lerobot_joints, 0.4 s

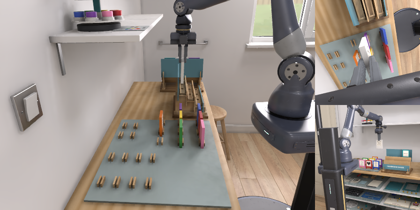R joints 34 27 80 1 73 -117, 438 -249 332, 1 1 -100, -99 12 -1, 11. Torso joints 591. Base. Camera 595 812 581, -3 -91 -40, -100 5 -2
{"j1.pos": 33.7, "j2.pos": 27.2, "j3.pos": 80.0, "j4.pos": 0.6, "j5.pos": 72.7, "j6.pos": -116.9, "grip.pos": 10, "t1.pos": 590.7, "forward.pos": 0.0, "left.pos": 0.0, "turn_left.pos": 0.0}

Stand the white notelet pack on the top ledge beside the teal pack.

{"j1.pos": 42.7, "j2.pos": 31.1, "j3.pos": 68.4, "j4.pos": 0.7, "j5.pos": 80.3, "j6.pos": -126.0, "grip.pos": 8, "t1.pos": 590.6, "forward.pos": -0.1, "left.pos": 0.0, "turn_left.pos": 0.0}
